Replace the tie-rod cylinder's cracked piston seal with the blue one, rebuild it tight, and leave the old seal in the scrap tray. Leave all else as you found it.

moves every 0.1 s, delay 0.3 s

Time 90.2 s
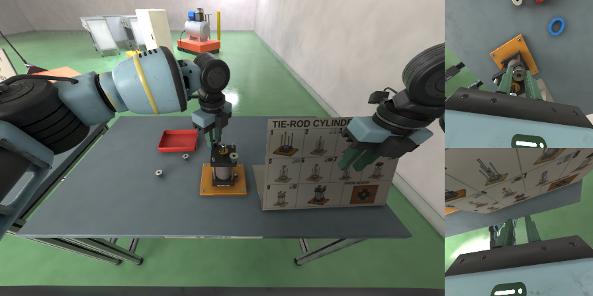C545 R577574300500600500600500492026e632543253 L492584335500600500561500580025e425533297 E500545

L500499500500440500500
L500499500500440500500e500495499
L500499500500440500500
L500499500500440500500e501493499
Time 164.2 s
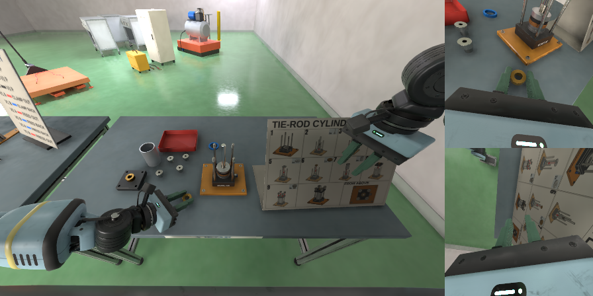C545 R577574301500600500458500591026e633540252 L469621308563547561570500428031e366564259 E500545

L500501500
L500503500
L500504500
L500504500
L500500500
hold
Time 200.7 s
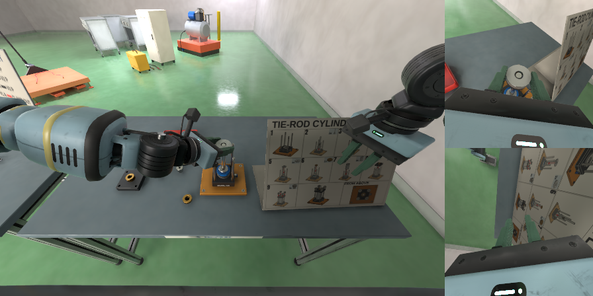C545 R577574301500600500458500591026e633540253 L501581329564547560569500427047e394526286 E500545

L500534500
L500533499
L500529499
L500521499
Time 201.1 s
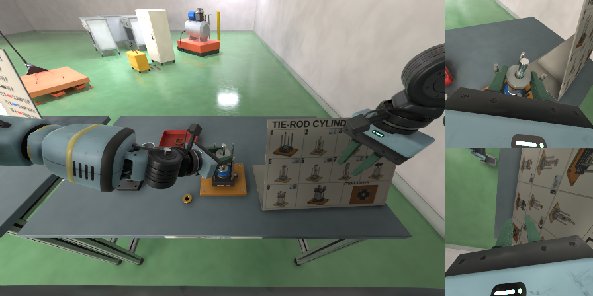C545 R577574301500600500458500591026e633540252 L501592329564547561569500427047e395536288 E500545

L500513500
L500506500
L500502499
hold
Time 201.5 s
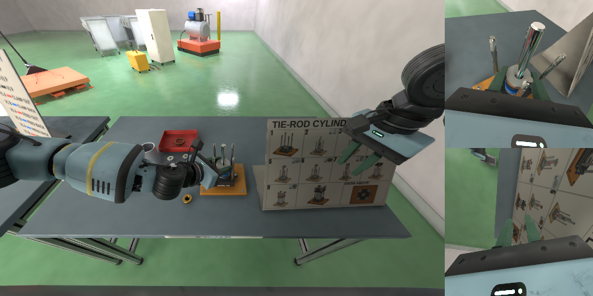C545 R577574301500600500458500591026e633540252 L501603329564547561569500427047e395546289 E500545

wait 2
L500502500
L500504500
L500505500
L500505500
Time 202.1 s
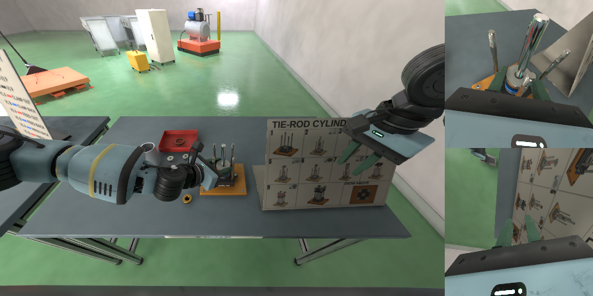C545 R577574301500600500458500591026e633540252 L501604329564547561569500427047e395548289 E500545

L499505500
L499505500
L499504500
hold
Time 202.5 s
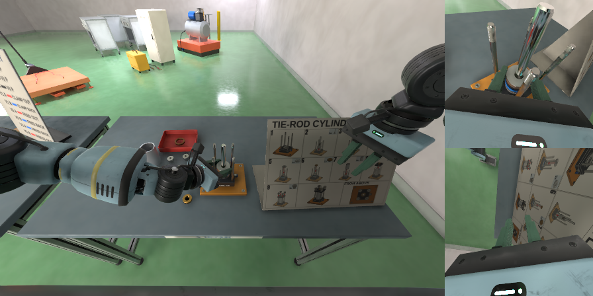C545 R577574301500600500458500591026e633540252 L501606329564547561569500427047e396550289 E500545

hold
L500500500500500500500
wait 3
L500500500500500500510
hold
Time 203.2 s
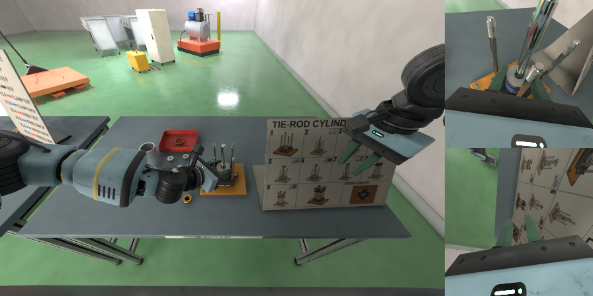C545 R577574301500600500458500591026e633540252 L501607329564547561569500427047e395551288 E500545

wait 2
L499500499
L496500497
L492500492
L486498486
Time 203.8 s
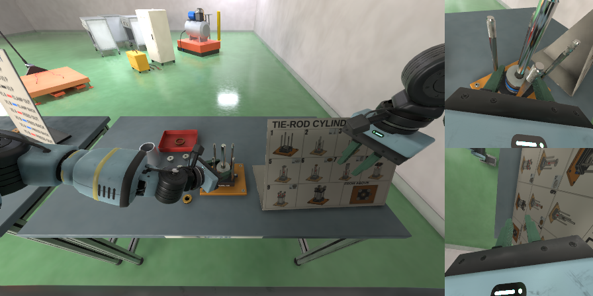C545 R577574301500600500458500591026e633540252 L501607329564547561569500427057e396551288 E500545

L479496480
L473494475
L468496471
L464501470
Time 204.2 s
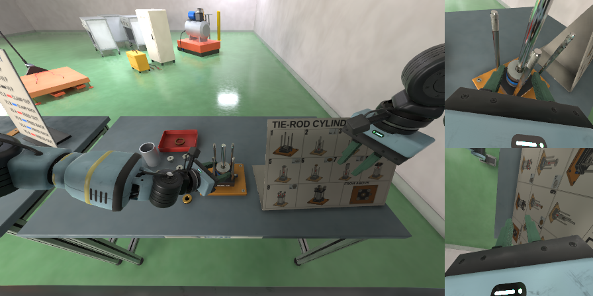C545 R577574301500600500458500591026e633540252 L498607325564547561569500427057e392551286 E500545

L462506471500500500488
L459512472
L458516472
L459518474
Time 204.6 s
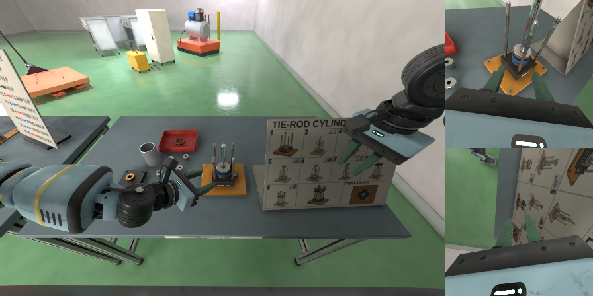C545 R577574301500600500458500591026e633540252 L484606314564547561569500427057e377551276 E500545

L465515478
L475511484499500501500
L486506491
L495503496
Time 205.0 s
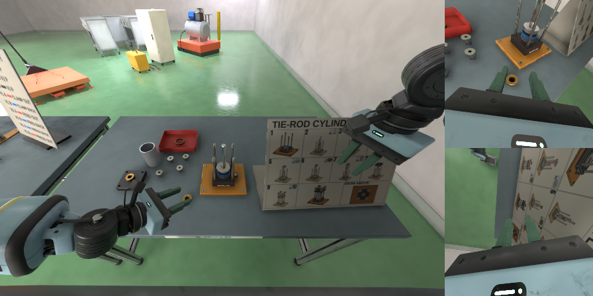C545 R577574301500600500458500591026e633540252 L466612302564546561569500428045e362554256 E500545

hold
L500500500
hold
hold
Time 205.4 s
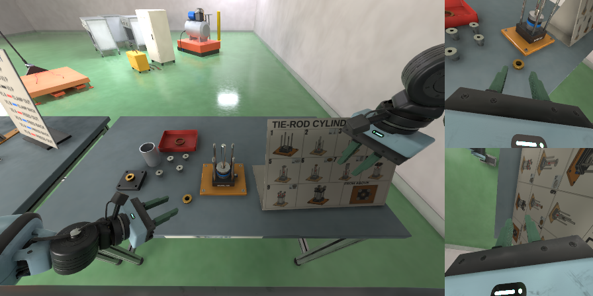C545 R577574301500600500458500591026e633540252 L459615298564547561569500428045e357554246 E500545

L504504505
L509508510
L515513515e514508527
L518515518e517510530
L517513517e517509527
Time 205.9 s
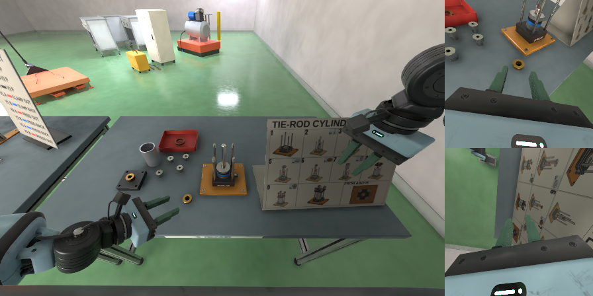C545 R577574301500600500458500591026e633540253 L460616299564547561569500427045e357555247 E500545

L514509514e513507520
L510504510501500500500e510504514
L507503507
hold
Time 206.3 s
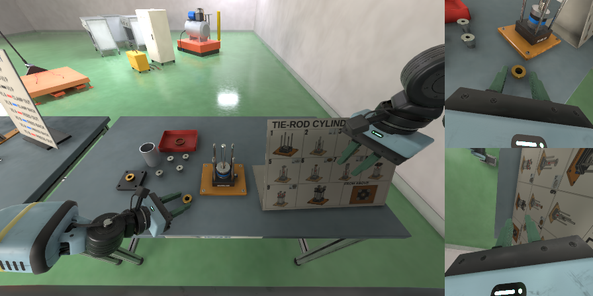C545 R577574301500600500458500591026e633540252 L467622306564548560569500427045e364559258 E500545

hold
hold
L500500500500500500479
L500500500
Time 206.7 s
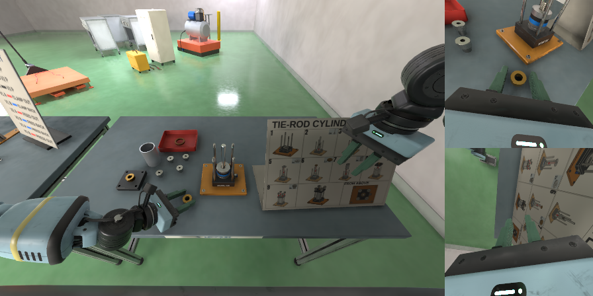C545 R577574301500600500458500591026e633540252 L470623308564547561569500427045e368560263 E500545

hold
hold
hold
L500500500500500500492
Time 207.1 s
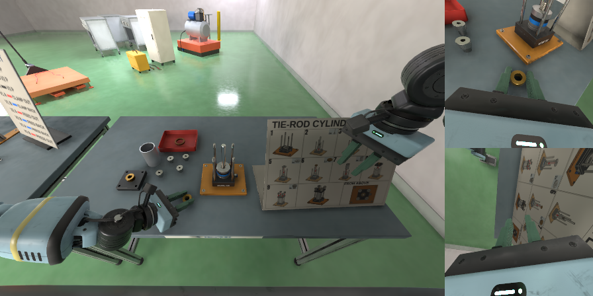C545 R577574301500600500458500591026e633540253 L470623308564547561569500427031e368560263 E500545

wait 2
L500495500
L500489500
L501481500
L503472501
L507464504
L512458505
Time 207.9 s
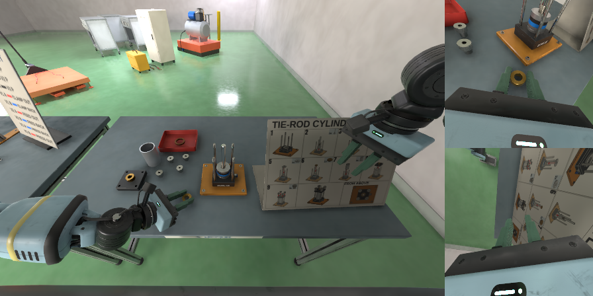C545 R577574301500600500458500591026e633540252 L470620308564547561569500427031e367559263 E500545

L519453507
L523451508500500499500e516463520
L524452509
L522455508
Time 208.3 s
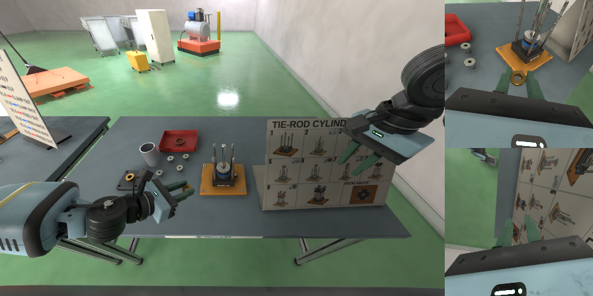C545 R577574301500600500458500591026e633540252 L473606309564547561569500427031e367549265 E500545

L517466506
L510478504
L504489502
hold
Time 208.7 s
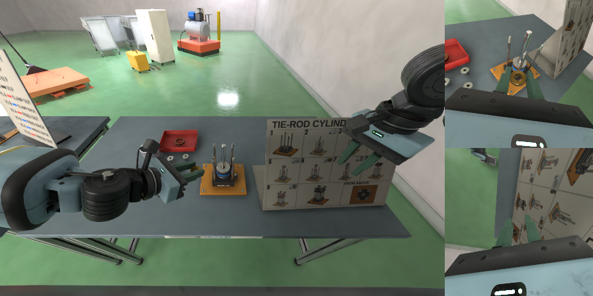C545 R577574301500600500458500591026e633540252 L482585312564547561569500427031e374533272 E500545

hold
hold
hold
L505495504
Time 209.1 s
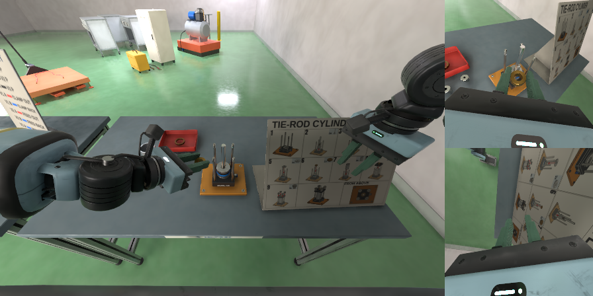C545 R577574301500600500458500591026e633540252 L485580313564547561569500427031e377528274 E500545

L510490509
L516486515
L520484519
L522487522
L522494521
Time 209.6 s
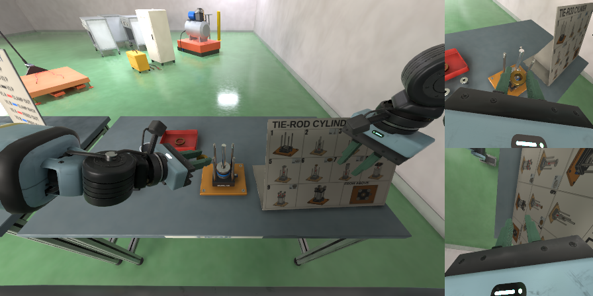C545 R577574301500600500458500591026e633540253 L487577315564547561569500427031e379526275 E500545

L521500520
L518502517
L511504511
L504505504
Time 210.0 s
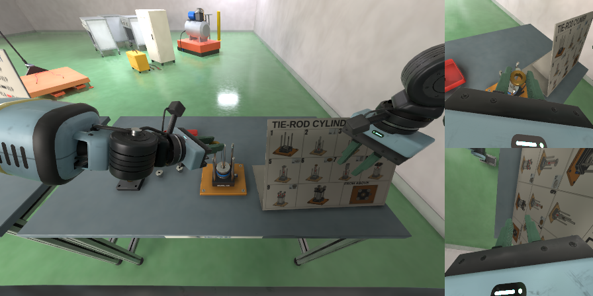C545 R577574301500600500458500591026e633540253 L496573324564547561569500427031e389521281 E500545

L501503501
hold
hold
hold
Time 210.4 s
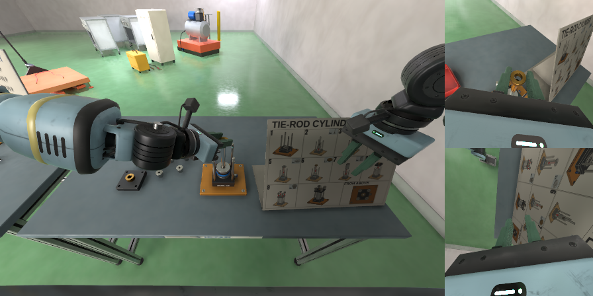C545 R577574301500600500458500591026e633540252 L501574329564547561569500427031e394522285 E500545

L499502500
L499504500
L500505500
L500504500
L500504500
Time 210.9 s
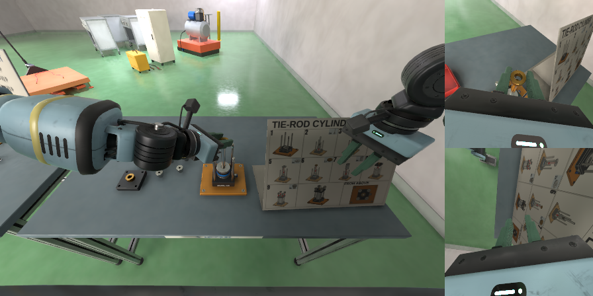C545 R577574301500600500458500591026e633540252 L502575329564547561569500427031e394523285 E500545

L500504500
hold
hold
hold
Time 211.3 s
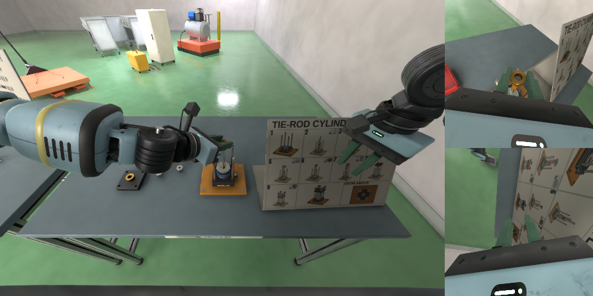C545 R577574301500600500458500591026e633540252 L502577329564547561569500427031e394525285 E500545

R492499501500502501500 L500506500
R481499503499505501500 L500514500
R465498505499508502500 L499525500
R453498508499510503500 L499534500
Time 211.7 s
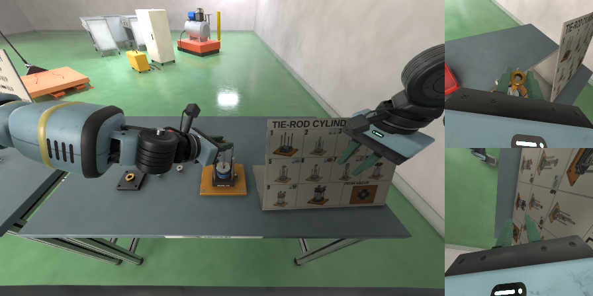C545 R576574301500600500459500591026e633540253 L502577329564547561569500427031e394525286 E500545

R445497510498511504500 L499538500
R443496512498510505500e467494536 L499537500
R442496513499509504500e464491534 L499528500
R443497515500508504500 L500518499
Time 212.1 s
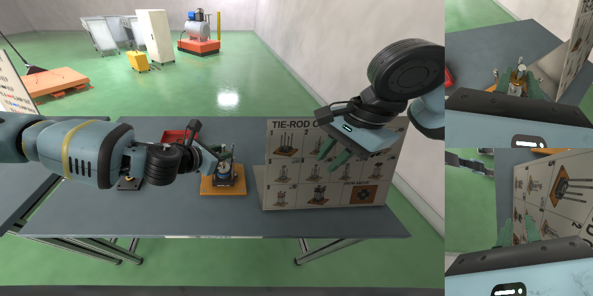C545 R560573304496600499471500596026e626539263 L502589329564547561569500427031e395534288 E500545

R444498517500506503500 L500508499
R445498520500504502500
R447500523500504500500
R449502526501505498500
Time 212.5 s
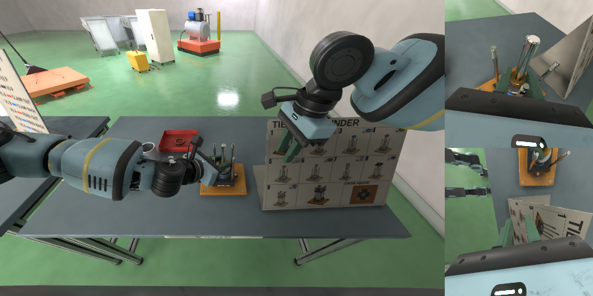C545 R535572310490599498483500599026e610536278 L502600329564547561569500427031e395544288 E500545

R452505527502507495500 L500500500
R457506525502509494500
R468506519501509494500
R481505512501507496500e472493503
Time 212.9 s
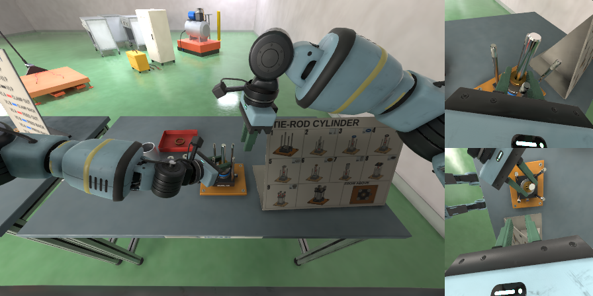C545 R513572321492600499491501600026e588534290 L501600329564547561569500427031e395545288 E500545

R492503506501504498500e486494501
Re497498500
hold
hold
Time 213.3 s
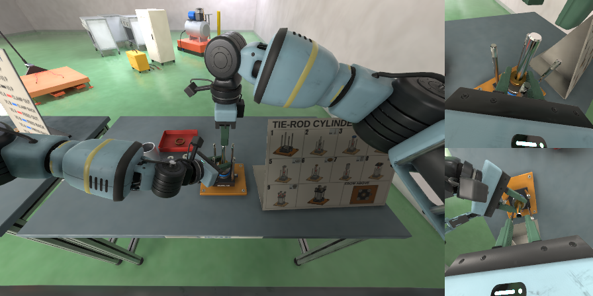C545 R501574328500600500502500600026e569532294 L502600329564547561569500427031e395545288 E500545

R500499501
hold
R500500500
hold
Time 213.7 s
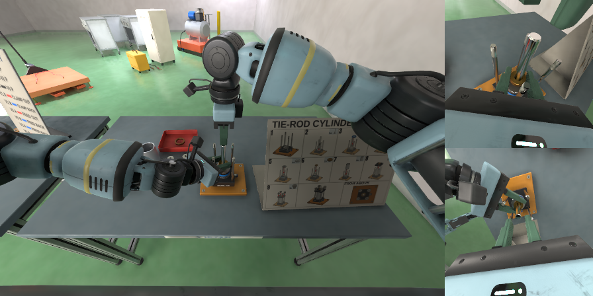C545 R500574328500600500503500600026e568532294 L501600329564547561569500427031e395545288 E500545

hold
L500502500
L500504500
L500505500
L500504500
L500502500
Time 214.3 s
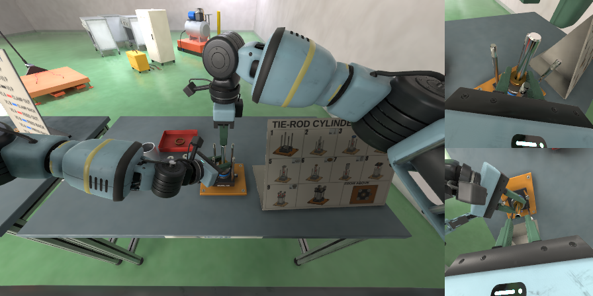C545 R500574329500600500503500600026e568532294 L501600329564547561569500427031e395545288 E500545

hold
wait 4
R500505500
R500510499
R500516499 L500501500
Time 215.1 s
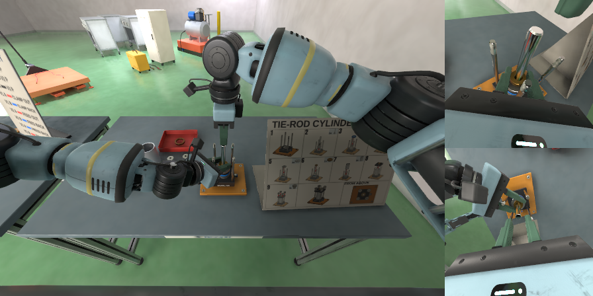C545 R500574329500600500503500600026e568532294 L501602329564547561569500427031e395546289 E500545

R499518500
R499516500
R500511500
hold
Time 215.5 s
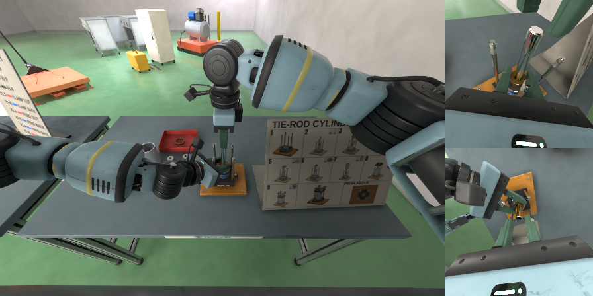C545 R500578328500600500503500600026e568534295 L501602329564547561569500427031e395546289 E500545

R500502500
hold
R500500500500500500474
hold
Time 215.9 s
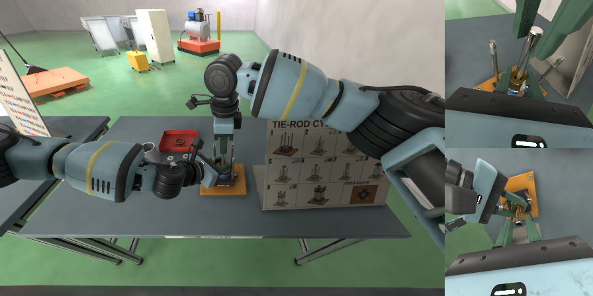C545 R500583328500600500503500600026e569537295 L502602329564547561569500427031e395546289 E500545

hold
hold
hold
hold
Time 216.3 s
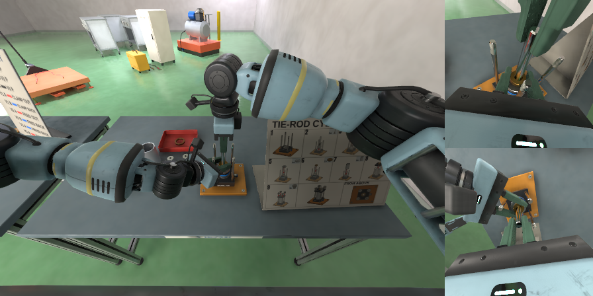C545 R500583328500600500503500600013e569537295 L502602329564547561569500427031e395546289 E500545

R500500500500476500500
R500500500500452500500
R499500500500443500500e499500500
R500500500501442500500
R500500500501442500500
R500500500501442500500e501501500
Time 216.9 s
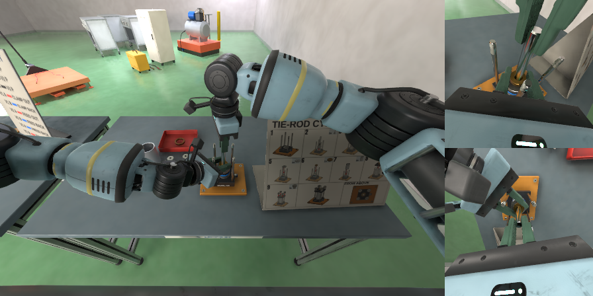C545 R500583328500600500469500595013e569538295 L502602329564547561569500427031e395546289 E500545

R500500500501442500500
R500500500501442500500
R500500501501442500500e500499500
R499500501501442500500
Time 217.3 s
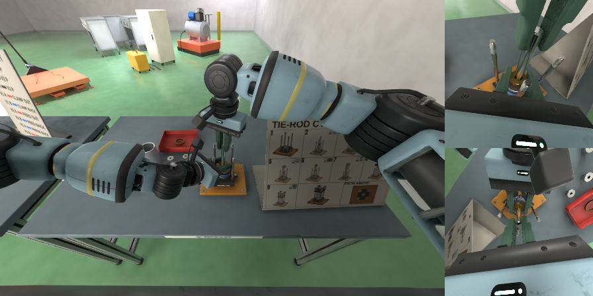C545 R500583328500600500407500538013e569538295 L502602329564546561569500427031e395547289 E500545

R500500500501442500500
R500500500500442500500
R500500500500442500500e500500500
R500500500500442500500
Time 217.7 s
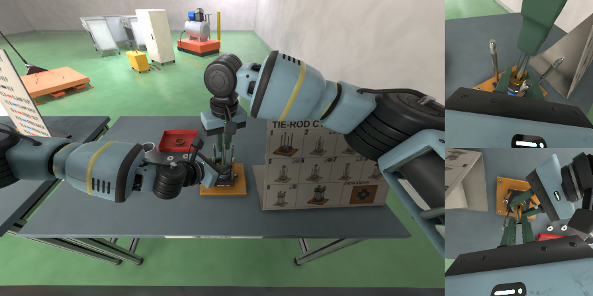C545 R500583328500600500411500454013e568538295 L502602329564547561569500427031e395547289 E500545

R500500500501442500500 L500501500
R500500500501442500500e500499500
R500500500500442500500
R500500500501442500500
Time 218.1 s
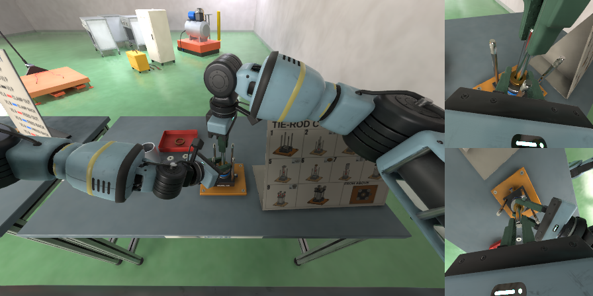C545 R500583328500600499477499403013e568539295 L502602329564547561569500427031e395547289 E500545

R500500500501442500500
R500500500501442500500e501498500
R500500501501442500500
R500500500501442500500
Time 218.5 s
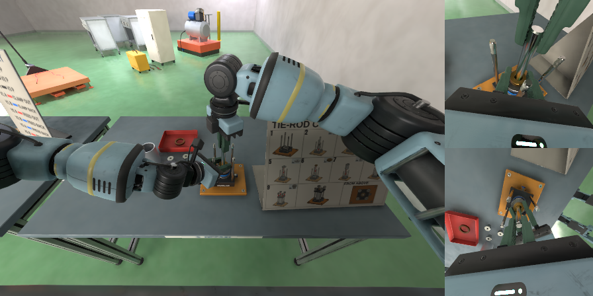C545 R500584328500600500559500419013e568540295 L502602329564547561569500427031e395547289 E500545

R500500500501442500500
R500500500501442500500e501499500
R500500501501442500500
R500500500501446500500
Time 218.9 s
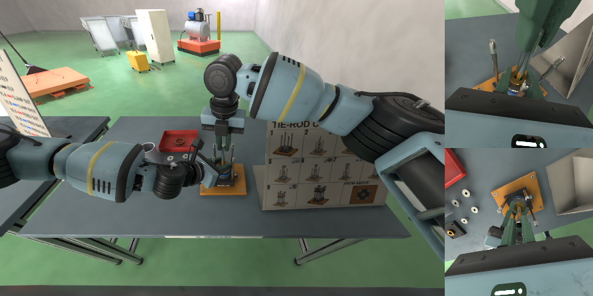C545 R500584328500600500600500493013e568540295 L502602329564547561569500427031e395547289 E500545

R500500500500466500500
hold
hold
hold
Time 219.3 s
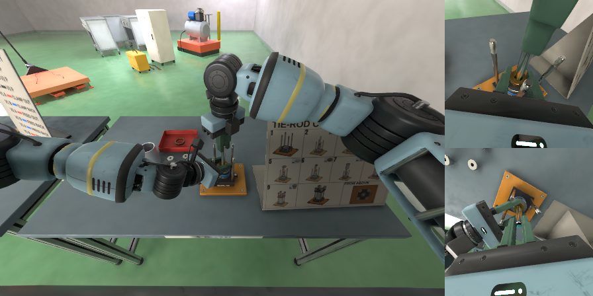C545 R500583328500600500572500570013e568540295 L502602329564547561569500427031e395547289 E500545

R500500500500500500511
hold
hold
hold
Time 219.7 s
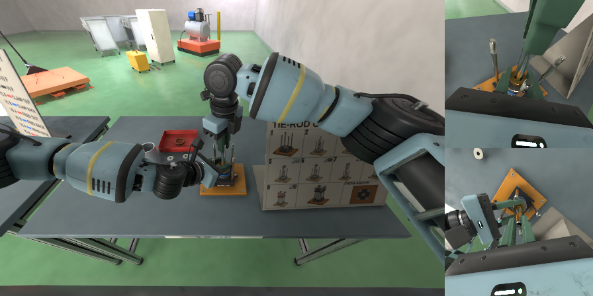C545 R500583328500600500564500577013e568540295 L502602329564547561569500427031e395547289 E500545

R500500500500513500500
R500500500500535500500e500497500
R500500500500551500500
R500500501500557500500
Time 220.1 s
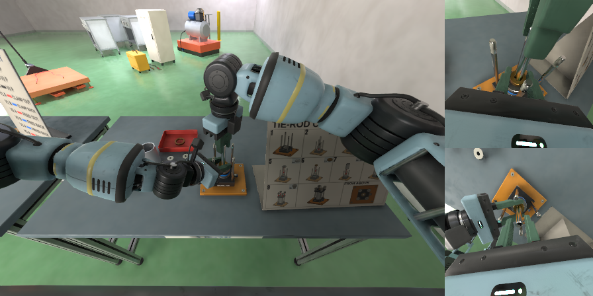C545 R500583328500600500566500576024e568540295 L502602329564547561569500427031e395547289 E500545

R500500500500557500500e500498500
R500500500500557500500
R500500500500557501500
R500501500499557501500e500499500
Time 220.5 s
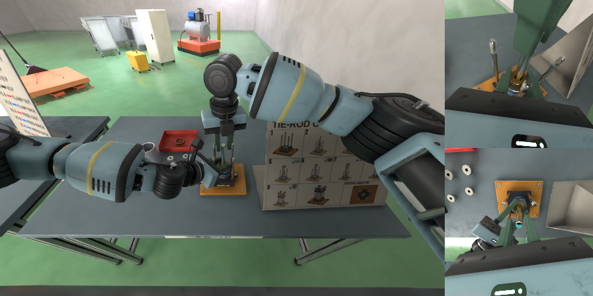C545 R500583328500600500599500511024e568540295 L502602329564547561569500427031e395546289 E500545

R500500500499557500500
R499499500500557500500
R499501500500557500500
R500500500500557500500e500497500
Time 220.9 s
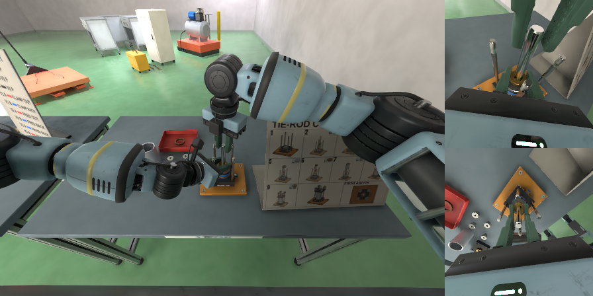C545 R500584328500600500573500432024e569540295 L501602329564547561569500427031e395547289 E500545

R500500500499557500500
R500500500499557500500
R500501500500557500500e500499500
R500500500500558500500
